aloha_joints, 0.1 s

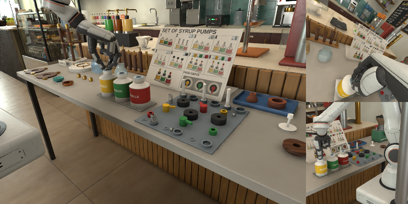R joints -22 8 122 -66 46 86, 588 100 135, 4 0 -100, 81 -58 3, 9, tips 21 51 176, 34 79 178, 9 83 178, -15 61 79, -31 60 72. Torso joints 472. Base. Camera 19 -576 338, 73 55 -41, 59 -81 -4
[-0.380, 0.131, 2.130, -1.155, 0.803, 1.498, 0.07, 0.021, 0.051, 0.176, 0.034, 0.079, 0.178, 0.009, 0.083, 0.178, -0.015, 0.061, 0.079, -0.031, 0.060, 0.072, 0.472, 0.000, 0.000, 0.000]

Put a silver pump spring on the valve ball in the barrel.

[-0.380, 0.131, 2.129, -1.154, 0.803, 1.497, 0.00, 0.021, 0.052, 0.176, 0.033, 0.079, 0.178, 0.009, 0.082, 0.177, -0.015, 0.062, 0.079, -0.031, 0.060, 0.072, 0.472, 0.000, 0.000, 0.000]
